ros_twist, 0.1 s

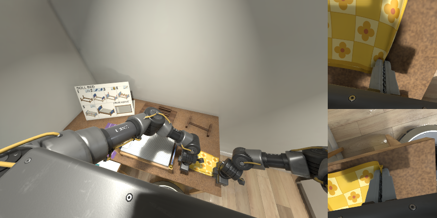R 319 -267 16, 0 0 -100, -100 5 0, 2. L 331 -61 15, 0 0 -100, -100 6 0, 2. Base. Camera 124 20 818, 62 16 -77, 26 -97 0

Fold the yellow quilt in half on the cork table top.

right_twist: {linear: {x: 0.026, y: -0.002, z: 0.061}, angular: {x: 0.00, y: 0.00, z: 0.00}}
right_gripper: {position: 0.000}
left_twist: {linear: {x: 0.029, y: 0.002, z: 0.062}, angular: {x: 0.00, y: 0.00, z: 0.00}}
left_gripper: {position: 0.000}
cmd_vel: {linear: {x: 0.000, y: 0.000}, angular: {z: 0.00}}
